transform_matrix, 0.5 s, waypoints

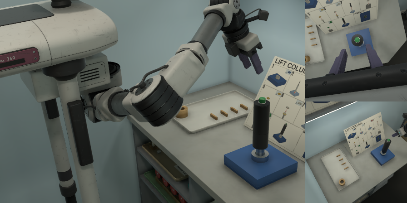R 650 -192 379, 44 -2 -90, -6 -100 -1, 45. Base. Camera -106 -1036 819, 40 81 -43, 87 -48 -8
matrix: 0.895 -0.058 0.442 0.650 -0.056 -0.998 -0.019 -0.192 0.442 -0.008 -0.897 0.379; gripper: 0.045
base: 0.000 0.000 0.000

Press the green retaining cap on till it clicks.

done
